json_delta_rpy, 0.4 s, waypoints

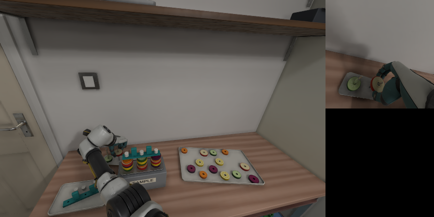R 693 -130 75, 0 0 -100, 66 -75 0, 39, tips 14 19 124, 24 73 125, 7 74 125, -10 43 56, -22 42 51. Base. Camera 111 -50 623, 76 -48 -44, -52 -86 4

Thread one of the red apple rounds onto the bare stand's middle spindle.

{"arm": {"position": {"x": -0.7, "y": 0.2, "z": -51.6}, "rotation": {"roll": 0.0, "pitch": 0.1, "yaw": 0.0}, "grip": 0.25, "thumb": {"thumb_x": 1.6, "thumb_y": 18.5, "thumb_z": -3.9}, "index": {"index_x": -1.1, "index_y": -9.1, "index_z": -1.8}, "middle": {"middle_x": -0.3, "middle_y": -9.3, "middle_z": -2.5}, "ring": {"ring_x": -0.1, "ring_y": 0.2, "ring_z": -0.1}, "little": {"little_x": 0.7, "little_y": -0.8, "little_z": 0.7}}, "base": {"forward": 0.0, "left": -0.1, "turn_left": 0.0}}
